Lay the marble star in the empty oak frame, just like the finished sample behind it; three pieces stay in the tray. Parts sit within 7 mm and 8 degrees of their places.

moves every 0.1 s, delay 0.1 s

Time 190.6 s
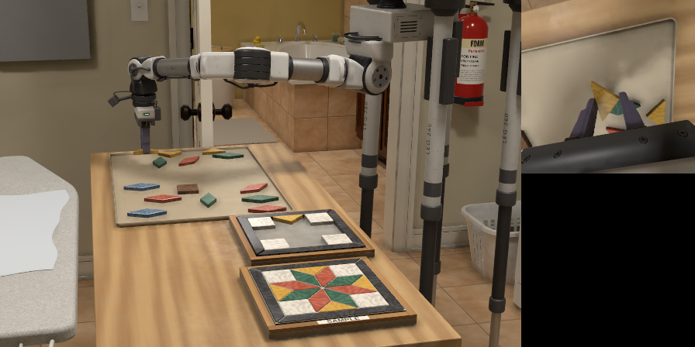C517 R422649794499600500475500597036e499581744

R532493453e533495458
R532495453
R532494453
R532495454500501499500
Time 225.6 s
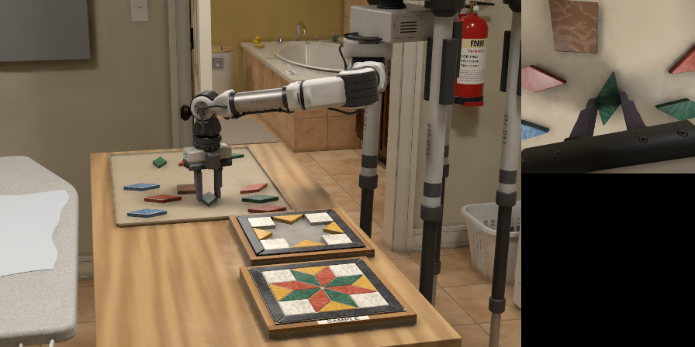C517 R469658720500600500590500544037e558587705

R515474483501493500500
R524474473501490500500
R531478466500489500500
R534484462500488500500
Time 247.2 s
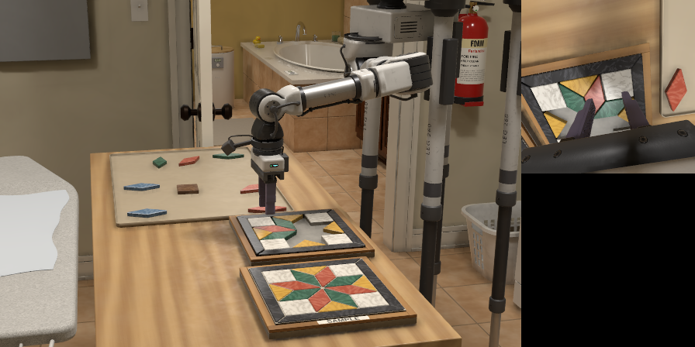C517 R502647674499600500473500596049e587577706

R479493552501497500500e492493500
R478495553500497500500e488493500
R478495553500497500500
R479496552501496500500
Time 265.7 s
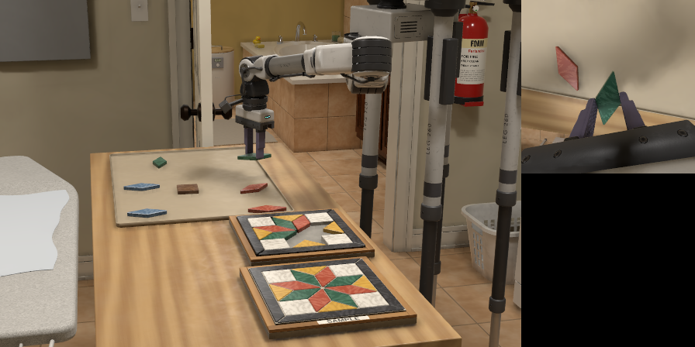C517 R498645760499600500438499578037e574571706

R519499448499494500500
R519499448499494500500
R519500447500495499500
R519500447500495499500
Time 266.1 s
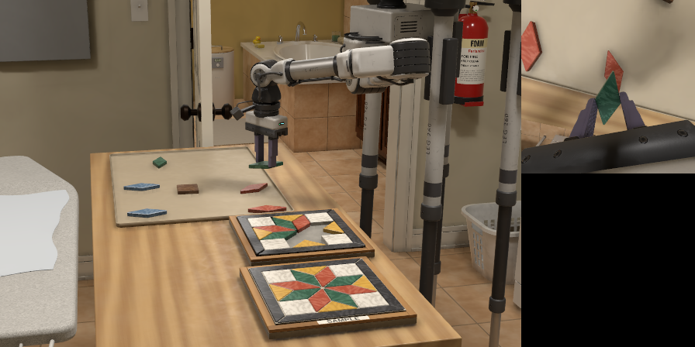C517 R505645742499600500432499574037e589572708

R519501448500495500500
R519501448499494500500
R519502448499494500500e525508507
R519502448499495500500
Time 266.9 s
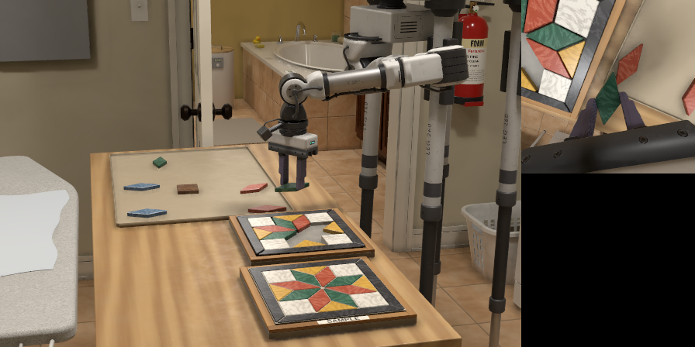C517 R522646696500600501422499562037e611577713

R519507448499494499500
R519508450499494499500
R517510455500495500500
R514511463500496500500
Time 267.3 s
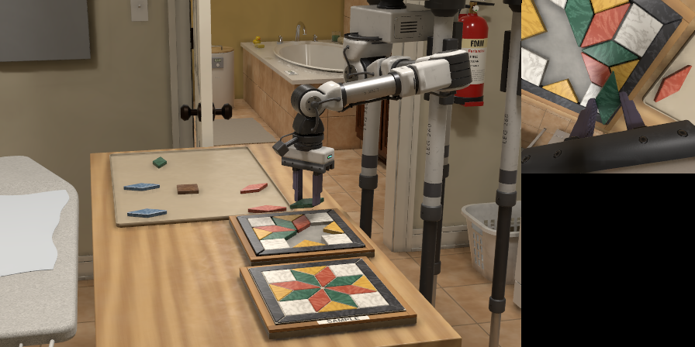C517 R528649678500600501418500557037e611579713

R508511476
R503509488499499500500
R501505496
hold
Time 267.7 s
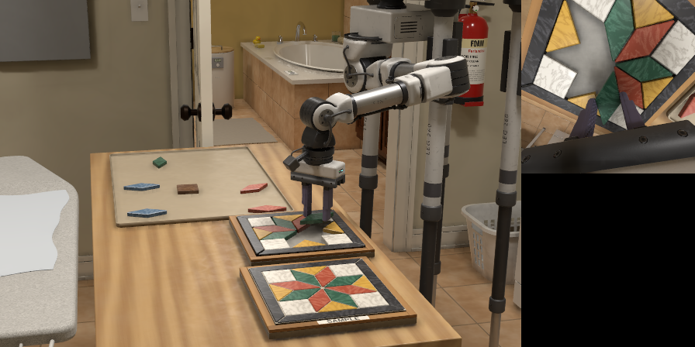C517 R532653667500600501415500553037e610583712

hold
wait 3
R499502500
R498504500
R499506500
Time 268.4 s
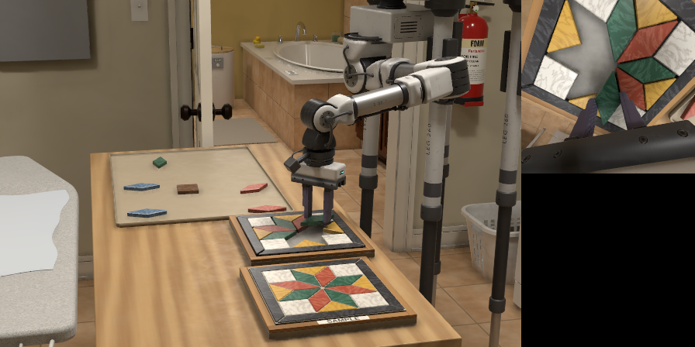C517 R532654667500600501415500553037e610583712

R500507500
R500506500
R500503500
R500501500
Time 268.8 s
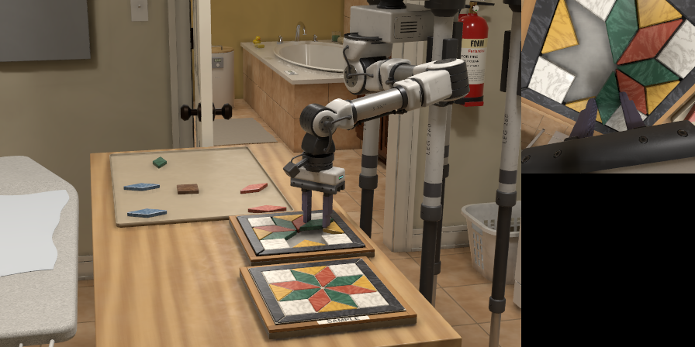C517 R532656667500600501415499553037e610584712

hold
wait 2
R500500500499500500510
R500500500499500500507
hold
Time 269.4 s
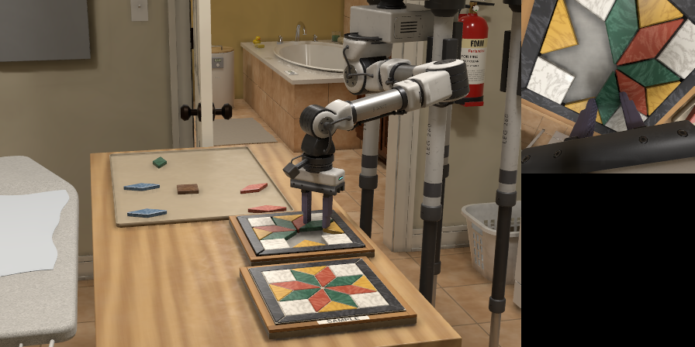C517 R532657667500600500415500553037e610584712

hold
hold
hold
R500496501
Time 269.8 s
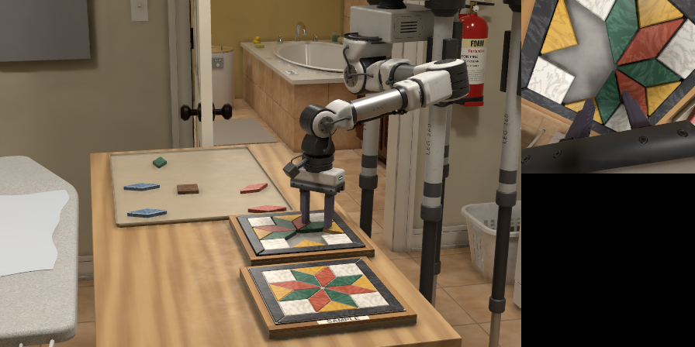C517 R532657667500600500415500553044e610584712

R499490501
R495482506500502500500
R489476513500506500500
R482475524501510500500
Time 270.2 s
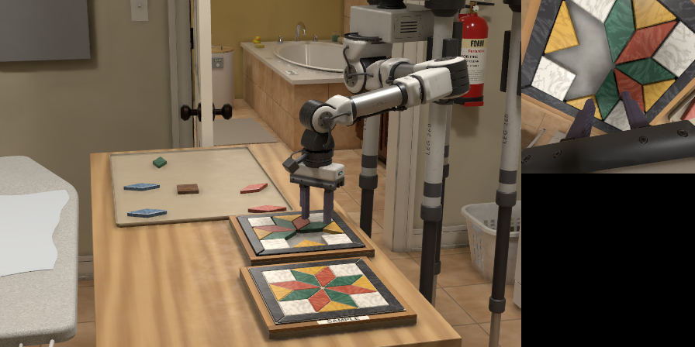C517 R531651668500600500416500555044e610581712

R475478533501513500500
R470485540500515500500e488494496
R467492543500515500500
R467499544500515500500
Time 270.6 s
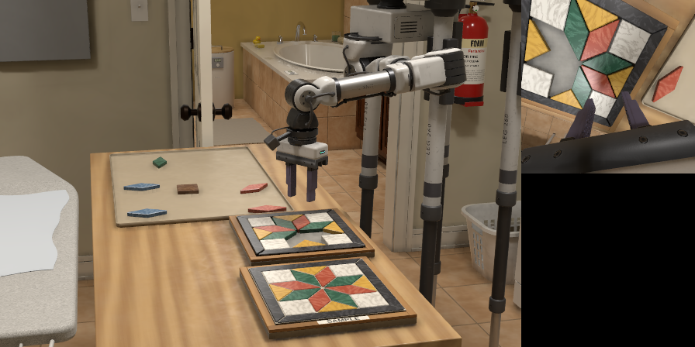C517 R522644680500600500426500567044e607578712

R467506543500515500500
R470512539500514500500
R476518532501513500500
R484519521501510500500
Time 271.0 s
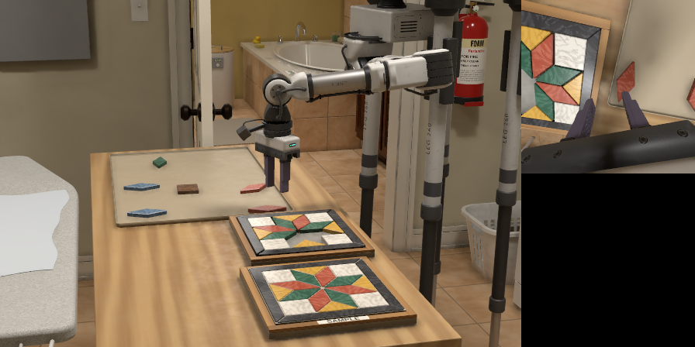C517 R509646697500600499442501581044e599578709

R492516511501506500500
R498510503500503501500
hold
R500501500
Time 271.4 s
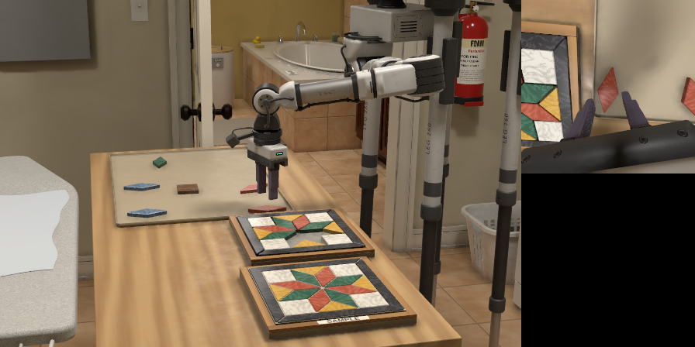C517 R505652703500600500450500587044e595581707

hold
hold
R501506500
R501511500
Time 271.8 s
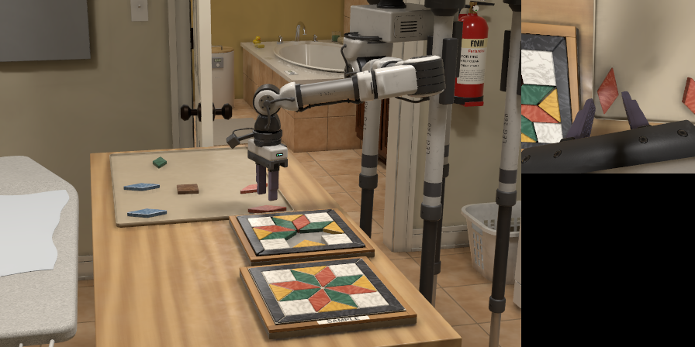C517 R505652703499600500450500587044e595581707

R500514500500499499500
R499513500
R500511500
R501508500
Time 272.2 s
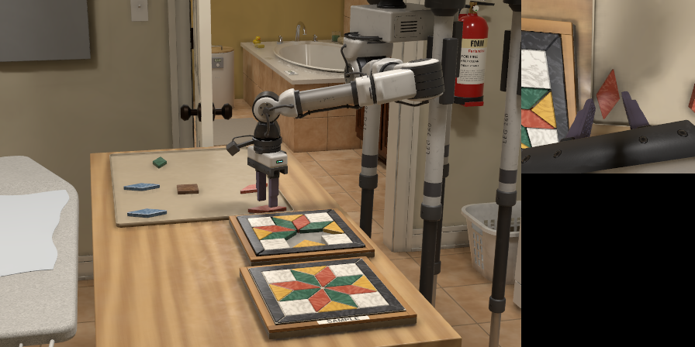C517 R505658703500600500450500586044e594584706

R500505500
hold
R498501503
R497501505
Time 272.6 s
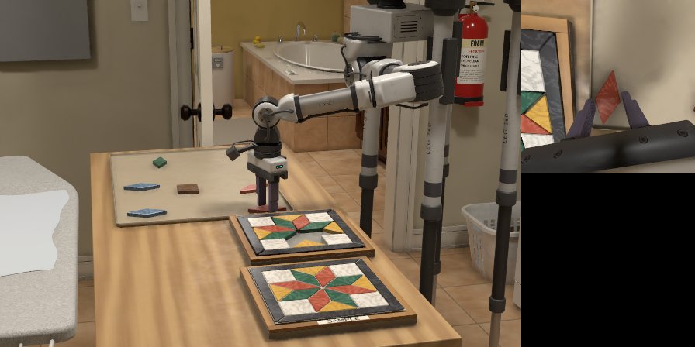C517 R505660703500600500450500586044e594585706

R497501506
R498502504
hold
hold
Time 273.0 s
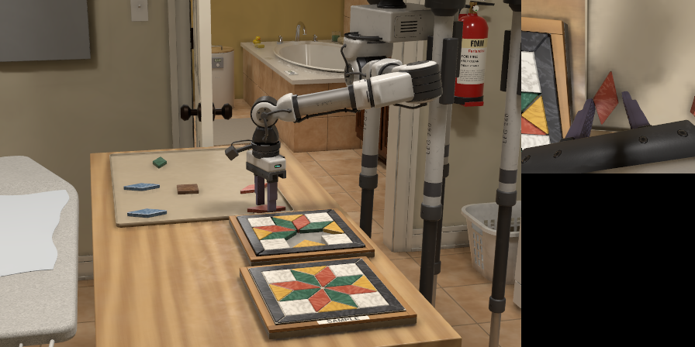C517 R504660704500600499449501586045e593584706

hold
R499502502501501500486
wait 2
R499502502501500501500
hold
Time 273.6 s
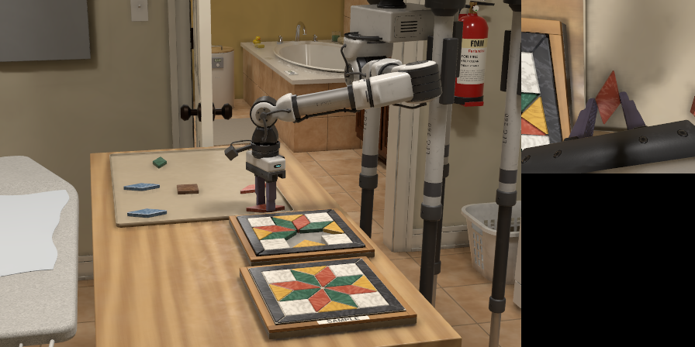C517 R504660705501600499450501587037e593584706

hold
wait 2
R500495499
R502487497
R506477490500502500500
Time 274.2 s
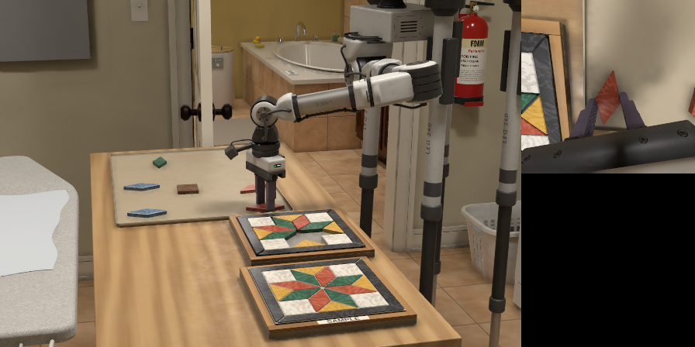C517 R504658704500600500450500587037e594584706

R512472482500504500500
R518472471500506500500
R524477462500507500500
R528483456500508500500
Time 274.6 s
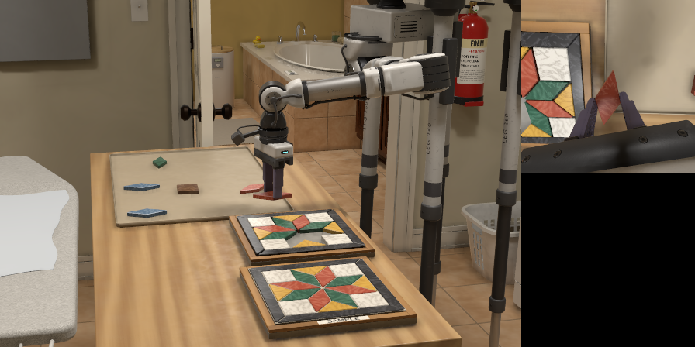C517 R511647694500600500457500590037e600579709

R530490454500508500500
R530495453500507500500e514506504
R529500454499507499500e512509503
R530505454499507499500e509510502
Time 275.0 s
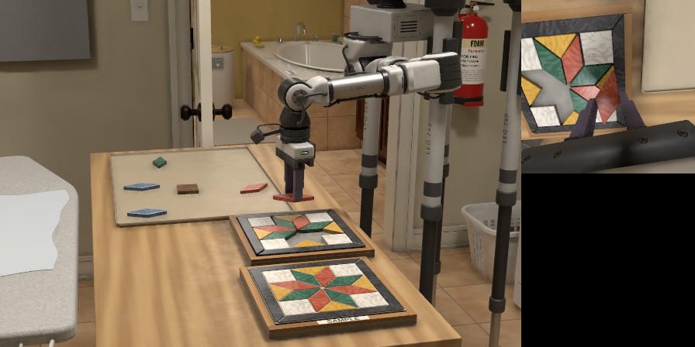C517 R523645675500600500466500594037e607581711

R529509455499507500500e506509501
R525515461500507500500
R519517470500506500500
R511516482499504500500
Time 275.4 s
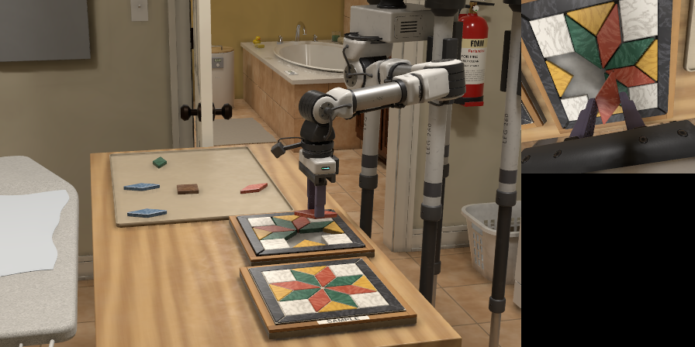C517 R533650659500600500476499597037e608585711

R505512492499502500500
R501506498
hold
hold
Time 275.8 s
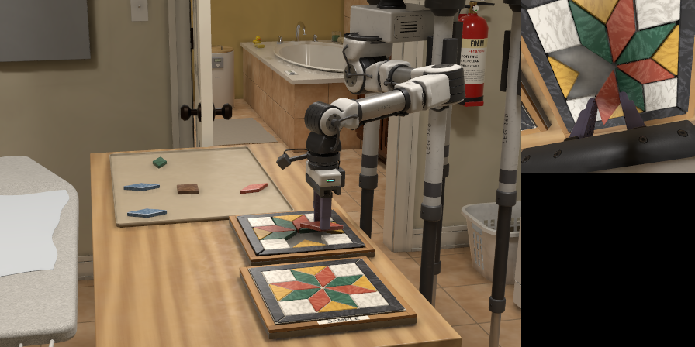C517 R534653657500600500477500597037e608587710

hold
R500502500500501500500
R500505500
R500507500500501500500
R500508500
R500506500
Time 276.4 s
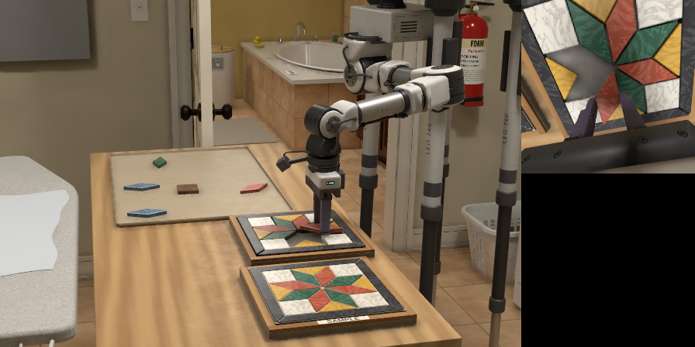C517 R534655657500600500479500598037e608588710

R500504500
hold
hold
hold
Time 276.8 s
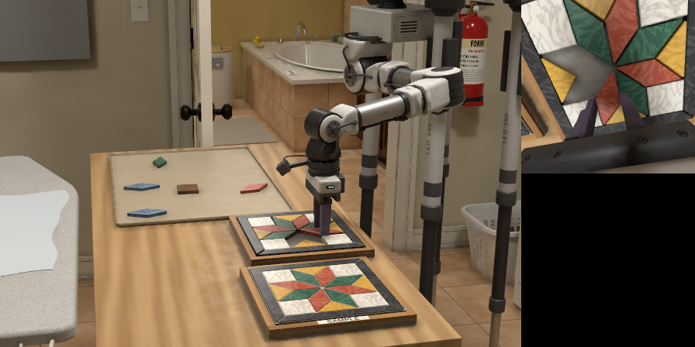C517 R534656657500600500479500598037e608589710

R500500500500500500510
R500500500500500500507
hold
hold
R500497501
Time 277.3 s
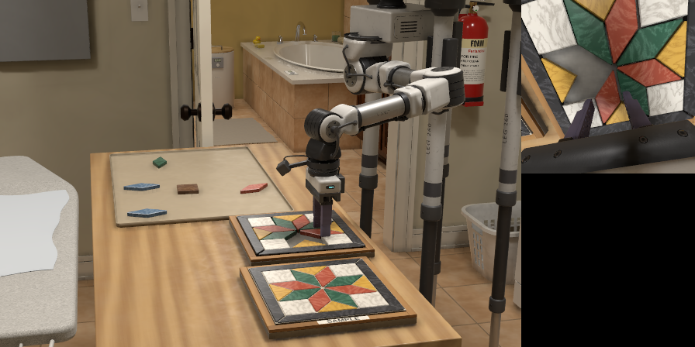C517 R534656657500600500479500598044e608589710

R499491503
R495484510
R491480521500499500500
R486480532500498500505
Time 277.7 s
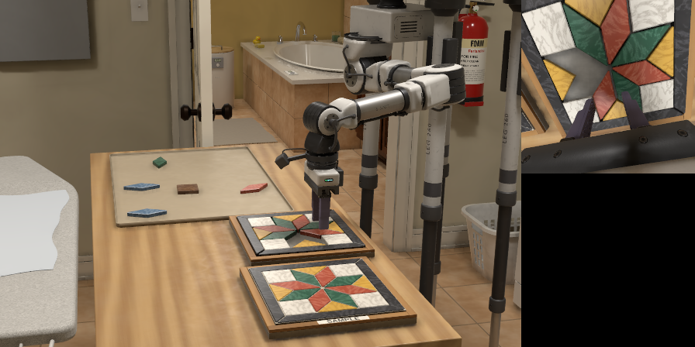C517 R532651661500600499478501598044e609585711

R482482542
R479486548501498500500
R478489550501498500500
R478492551501497500500
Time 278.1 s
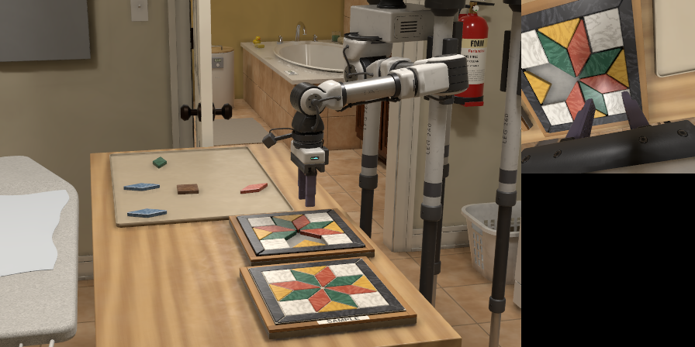C517 R524645679500600500475500597049e610580712

R478494551
R478496551500498500500
R477498551500498500500
R477499551501497500500
